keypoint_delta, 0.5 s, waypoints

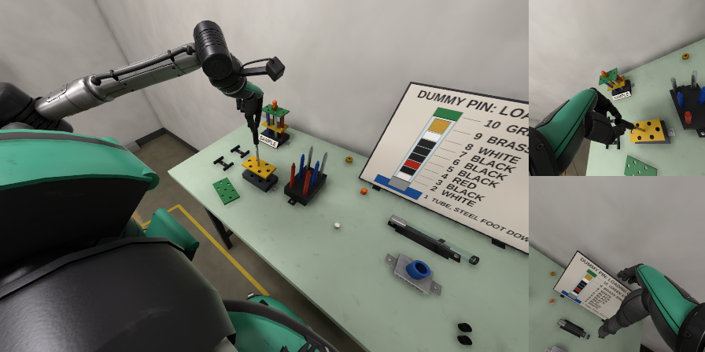R 398 25 275, 0 100 0, 62 0 78, 96, tips 15 -12 123, 21 106 124, 4 106 125, -13 107 122, -28 104 102. L -40 262 439, -1 100 0, -33 0 -94, 3, tips 16 -34 124, 16 -59 126, 6 -45 63, -10 -43 56, -22 -42 51. Base. Head 39 43. Camera 1339, -4 73 68, 100 5 0

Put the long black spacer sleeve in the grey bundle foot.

R500500500 L500511500502500504499499496t502485495i502516494m500501501r500501500l500500500 B500500500
